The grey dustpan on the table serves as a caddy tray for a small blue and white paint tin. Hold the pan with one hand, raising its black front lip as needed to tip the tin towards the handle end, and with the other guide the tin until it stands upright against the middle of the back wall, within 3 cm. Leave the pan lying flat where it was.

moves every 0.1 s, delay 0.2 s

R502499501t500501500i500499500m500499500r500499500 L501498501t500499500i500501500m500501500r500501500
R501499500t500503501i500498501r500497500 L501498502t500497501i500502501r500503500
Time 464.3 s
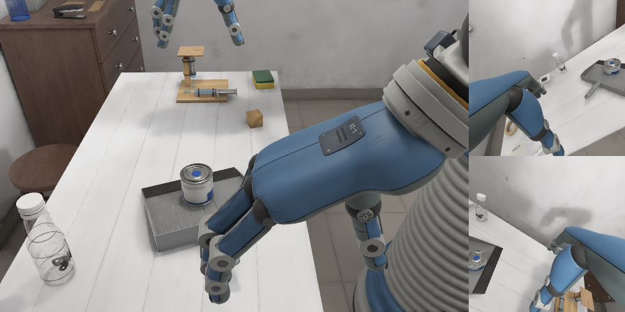C535 R477583495500600500400500499153t526483696i537667699m507668700r478668694e582457559 L519594333500600500600500501154t526517696i537333698m507332700r478331694e620441332

R501500498t500512503i500493502m500496500r500493500 L499499504t500488503i500507502m500505500r500507500
R500502494499499501500t500505501i500495501m500495500r500495500 L497500508500499500500t500495501i500505501m500505500r500505500
R499504489498498501500t500503500i500496500m500495500r500496500 L493502513501498499500t500497500i500505500m500505500r500504500
R498507483497497501500t500501499i500497499m500495500r500496500 L490503519501497499500t500499499i500503499m500505500r500504500
R497511478496496501500t500503500i500497500m500495500r500495500 L486505524502496498500t500499500i500499500m500501500r500506500
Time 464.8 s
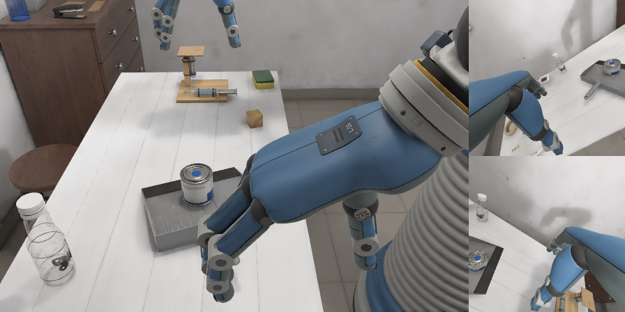C535 R477584493500600500400500499145t526491698i537660700m507663700r478662694e581458559 L518594334500600501600500501145t527509698i537340700m507337699r478338694e619441332

R497514474496495502500t500505500i500495500m500495500r500495500 L484507528502495498500t500491502i500504501m500503500r500506500
R496515471495495502500t500505500i500495500m500495500r500495500 L482508531502495498500t500495500i500506500m500504500
R496516469495495502500t500505500i500495500m500495500r500495500 L482510532502495499500i500508500m500505500r500505500
R496516469495495502500t500505500i500495500m500495500r500495500 L482510532502494499500t500499499i500503499m500506500r500505500
R496518469495494502500t500505500i500495500m500495500r500495500 L481511533503494499500t500497500i500504500m500505500r500505500
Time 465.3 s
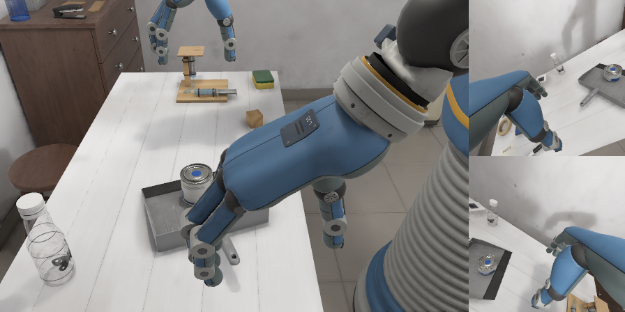C535 R475589484499600495400499493134t527495698i537654700m507657699r478656694e578463556 L512597343504600503600496507134t527503699i537345700m507342699r478344694e609442343

R496518470495494503500t500505500i500495500m500494500r500495500 L482512533503495499500t500495500i500504500m500506500r500505500
R496520470495495503500t500505500i500495500m500495500r500495500 L482513533503495499500i500505500m500505500r500505500
R496521470494495503500t500505500i500495500m500494500r500495500 L483513532502495499500t500495500i500505500m500506500r500505500
R496522472494495503500t500505500i500495500m500495500r500495500 L484514531502495499500t500496500i500505500m500505500r500505500
R497523473494495503500t500505500i500495500m500494500r500495500 L484516532502495499500t500495500i500506500m500506500r500505500
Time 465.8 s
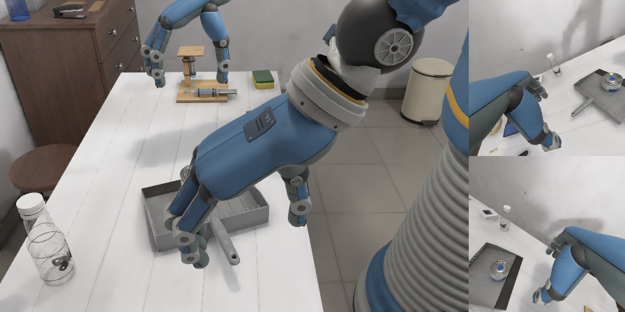C535 R472598469498599488401496485117t527504698i537646700m507648699r478647694e573471550 L503604358507599508598492516120t527498698i537353700m507351699r478353693e597445356

R497524474494495503500t500505500i500495500m500495500r500495500 L485518531502494498500t500490500m500505500r500505500
R497526475495495502500t500504500i500495500m500494500r500495500 L485519530502494499500t499495500i500505500m500506500r500505500
R497527477495495502500t500504500i500495500m500495500r500495500 L487521529503494499500t499491500i500505500m500510500r500505500
R498529479495494503500t500505500i500495500m500494500r500494500 L488523528503495499500t500496500i500506500m500506500r500505500
R499530483495495503500i500495500m500495500r500495500 L490524525503495499500t500491500i500505500m500505500r500505500
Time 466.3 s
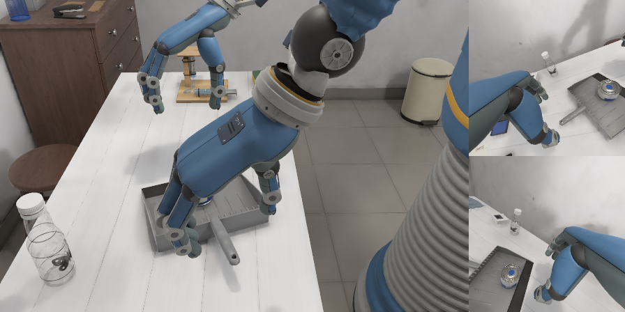C535 R470608457497598481403493477102t527511698i537638700m507639699r478640694e568481546 L496612371509599512596488524103t527489698i537361700m507360699r478361693e587452370

R499530487495495503500t500505500i500495500m500494500r500494500 L493525522502495499500t500496500i500506500m500505500r500506500
R500528491495496502500t500510500i500495500m500495500r500495500 L495524518502495499500t500492500i500505500r500505500
R500524494495497502500t500505500i500494500m500494500r500494500 L498522514t500497500i500506500m500506500r500506500
R501521497496498502500t500510500i500495500m500495500r500495500 L499519510501497500500t500492500i500505500m500505500r500505500
R501517499497498502500t500504500i500494500m500494500r500494500 L502516507501497500500t500497500i500506500m500506500r500506500
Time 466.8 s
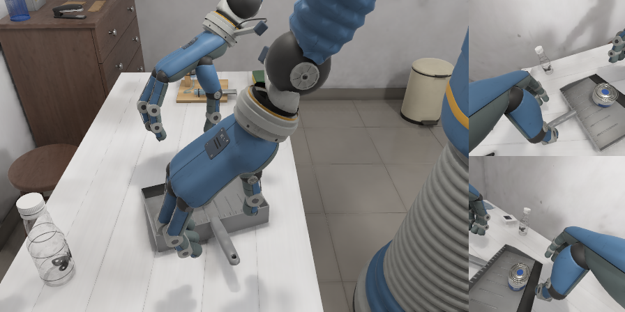C535 R469621450497597475405490470085t527520698i537630700m507631700r478631694e564495544 L492623380511598517594484530084t526479698i537369700m507369700r478369693e579461378

R502513500497498501500t500509500i500495500m500495500r500495500 L502511505t500492500i500505500m500505500r500505500
R502508501498499501500t500503500i500495500m500495500r500495500 L502507503t500497500i500505500m500505500r500505500
R502504502t500503500i500495500m500495500r500495500 L501503502t500497500i500505500m500505500r500505500
Rt500499500i500499500m499500500 Lt500501500i500501500m499500500r500504500
Rt500507499i500496499m500498499 L501498501500500500500t500493499i500504500m500502500
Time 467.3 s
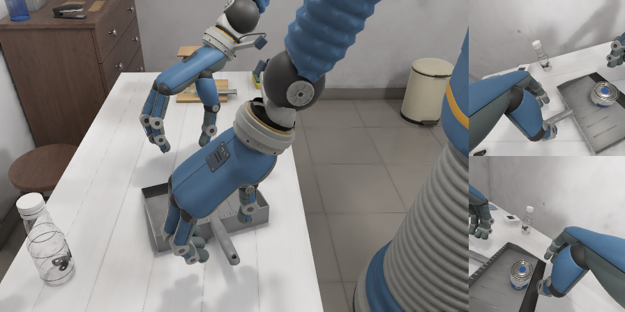C535 R469627448497596472406487468068t527528698i537623700m507623700r478624694e563505547 L492629382511598519593483533069t527472698i537377700m508377700r478376694e576466381

Rt499502500i500498500m500498500 L501498501t500497500i500502500m500502500
Rt500507499i500496500m500497500 Lt500493499i500505499
Rt501514498i500491499m500495499 Lt501485498i500510499m500506499
Rt500499500i500501500m500499500 Lt500502500i501500500m500501500
hold
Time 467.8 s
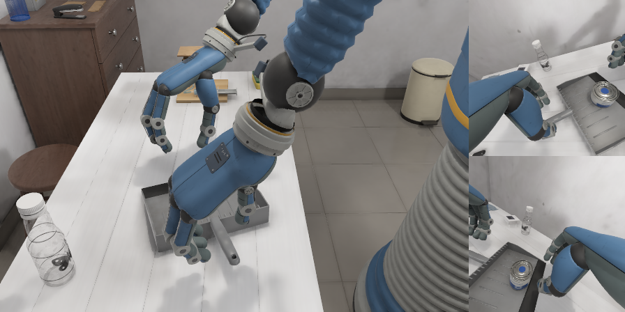C535 R468628449496596471406487468060t527532698i537618699m507619699r478620694e563507548 L492630383511598519593483533061t527468698i537382700m507381699r478380694e576467381

Rm500502501 L502497501i500494501
L502496501
Lm500499500
hold
hold
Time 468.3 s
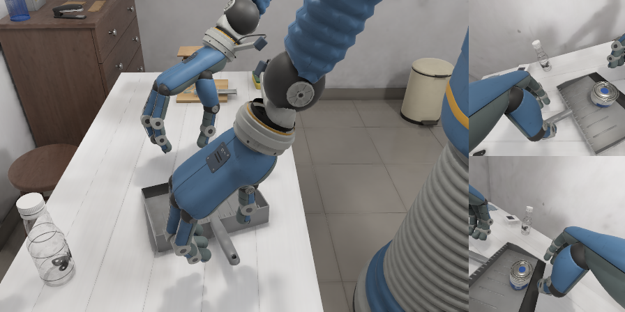C535 R468628449496596471406487468061t526532698i537619699m507619699r478620694e563507548 L492629383511598519593483533062t526469698i537381700m507382699r478380694e576466381

hold
R504503501t500501500r500497500 L502501502t500495500i500506500m500505500r500505500
R504507500t500506500i500498500m500498500r500494500 L502504503
R504514499t500504500m500497500r500497500e498519492 L503511504t500495500i500506500m500505500r500505500
R504519498t500504500i500496500m500495500r500495500e498524492 L503516505t500493500i500506500m500505500r500505500
R505523497t500503500i500496500m500495500r500496500 L504519505t500497500i500506500m500505500r499505500
R506524496i500496500m500495500r500495500 L504520505t500494500i500506500m500505500r499505500
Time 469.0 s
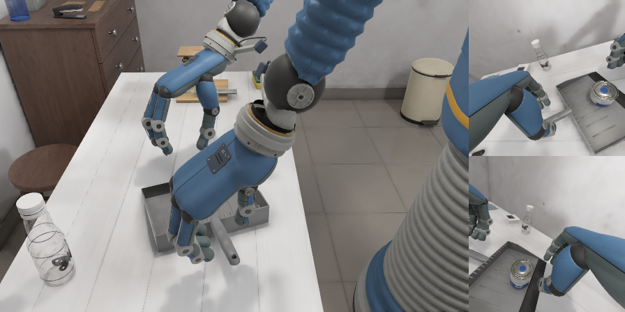C535 R469629448496596471406487468057t526534698i537618699m507618700r478616694e562509548 L492630383511598519593483533053t527465698i537387700m507385699r479384694e575467381

R506523495t500503500i500496500m500496500 L503518505t500497500i500505500m500505500r500505500
R506523494i500496500 L504517505t500493500i500506500m500505500r500505500
R506521494t500504500i500498500 L503514504t500496500i500505500m500505500r500505500
R505517493t501512498i500494499m500496499 L503512503t499496500i500506500m500505500r500505500
R505513493t500502500i500499500m500499500 L502508502t499496500i500506500m500505500r500505500
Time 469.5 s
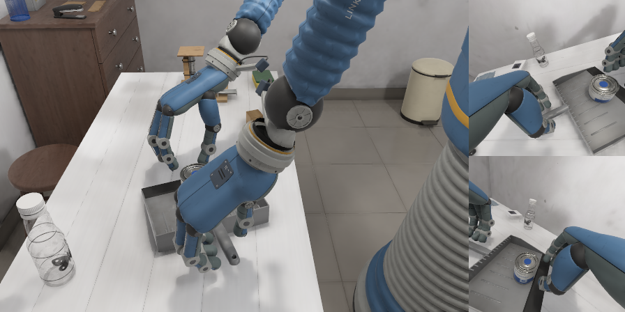C535 R470640446497596472406487468046t527539698i536611699m507610699r479611694e562518547 L493639385512597519593483533037t527458698i537396700m507394699r478393694e572474383

R505509494t499497500m500501500 Li500506500m500505500r500505500
R505506496 L502501501t500496500i500507500m500505500r500505500
R504502497 Lt500496500i500501499m500505500r500505500
Lt500496500m500505500r500505500
Lt500501500m500505500r500505500
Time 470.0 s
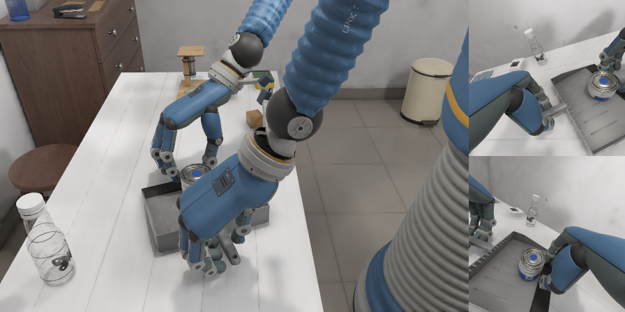C535 R471646443496596472406487468043t526541697i536609699m507610699r479611694e562525545 L493643385511598519593483533023t526452698i537404700m507401699r478400694e571477383

Lt500496499i500505499m500501499r500506500
Lt501485496i500510498m500503498
Lt502475492i500514496m500505497
L501498501t503473491i500515495m500506497r501504499
Lt503473492m500507498
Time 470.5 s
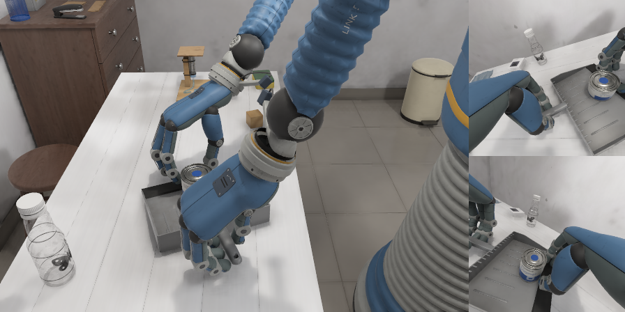C535 R471646442496596471406487468044t526540697i536609699m507610699r479611694e562525545 L493644386511598519593483533019t526450698i537406699m507405699r478408694e570477383

Li499515495
R505499502 Lt502474492
R506498502 Lr500504498
hold
hold
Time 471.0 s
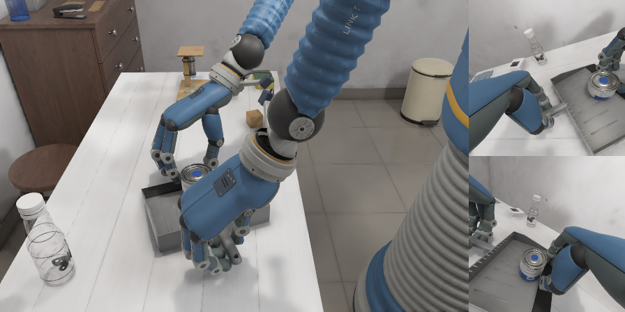C535 R472646442496596471406487468044t526540697i536609699m507610699r479611694e562525545 L494644386511598519593483533017t527449698i537406700m507406699r478409694e570477383

hold
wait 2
R503498501501499500500 L501499500501500500500
R504496500502499501500 L502500499503500501500
R504492497504499502500 L503502496506500502500
R505488495506499502500e498489482 L504505495509500503500
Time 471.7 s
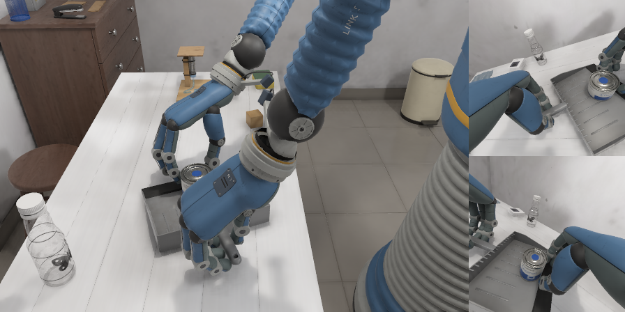C535 R472646442496596472406487468044t526540697i536609699m507610699r479611694e562525546 L493644386511598519593483533017t526449698i537406700m507406699r478409693e570477383

R506487491507500502500e499486479 L505507493510499503500r500502500
R507488490507500502500e498487476 L504508493511499503500
R508491488506500502500 L504506495509499502500
R508494487i501500500 L503504496507500502500
R509498486
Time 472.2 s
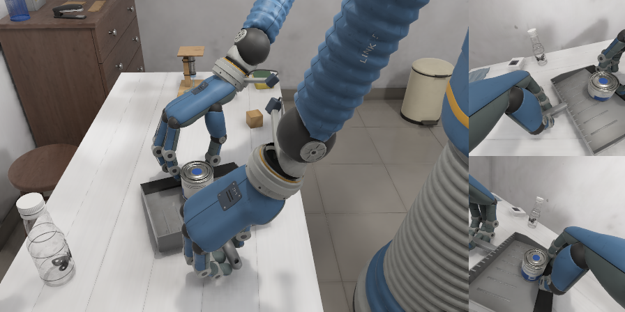C535 R473642440493597479407486466044t526540697i536610699m507610699r479611694e562521542 L494645384507596529594484531017t527449698i537406700m507406699r478410693e573480365

R509501485501499500500
R509502483t500502500r499495500
R510502480t501506500i500497500m500498500 Li500515495r501503499
R511503478t501510498i499495499m500497499
R511503478t501508498
